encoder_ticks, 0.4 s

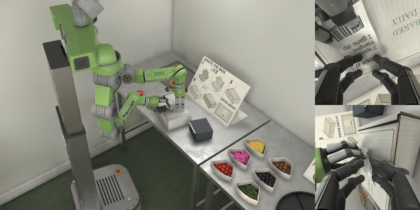R joints -48 -23 20 93 111 64 48, 478 0 120, 87 0 -50, -50 0 -87, 12, tips 18 -14 146, 18 14 146, -18 17 148, -18 -14 146. L joints -22 24 17 57 141 115 47, 572 -1 101, 6 -2 -100, 45 89 1, 20, tips 18 18 146, 18 -18 146, -18 -18 146, -18 18 147. Torso joints 796. Base. Camera -214 -1507 1562, 29 70 -66, 92 -39 0
1505,1785,2277,3111,3306,2774,2591,12,18,-14,146,18,14,146,-18,17,148,-18,-14,146,1795,2323,2236,2701,3654,3362,2583,20,18,18,146,18,-18,146,-18,-18,146,-18,18,147,796,0,0,2048

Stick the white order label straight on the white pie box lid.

1494,1770,2281,3128,3303,2786,2588,12,18,-14,146,18,14,146,-18,12,145,-18,-14,146,1797,2318,2229,2703,3666,3342,2592,26,18,19,147,18,-22,148,-18,-18,146,-18,19,147,796,0,0,2048
